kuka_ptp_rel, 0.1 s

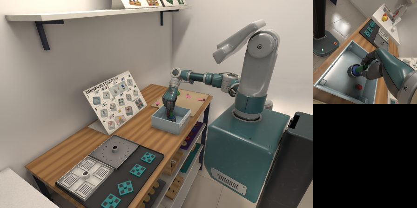R joints 82 56 -81 72 122 -89 -88, 543 -273 988, 1 1 -100, -24 97 0, 13, tips 15 32 125, 24 60 126, 6 61 126, -10 40 66, -21 39 59. Torso joints 706. Base. Camera -65 493 1565, 61 -63 -48, -73 -68 -3

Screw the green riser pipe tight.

PTP_REL {A1 1.59, A2 3.04, A3 -2.56, A4 3.84, A5 0.78, A6 6.34, A7 7.18}
GRIP(0.0)
SET_thumb({thumb_x 0.8, thumb_y 6.6, thumb_z -3.1})
SET_index({index_x -0.1, index_y -2.7, index_z -1.0})
SET_middle({middle_x 0.0, middle_y -3.0, middle_z -2.0})
SET_little({little_x 1.0, little_y 0.0, little_z -1.0})
SET_torso({t1 -3.0})
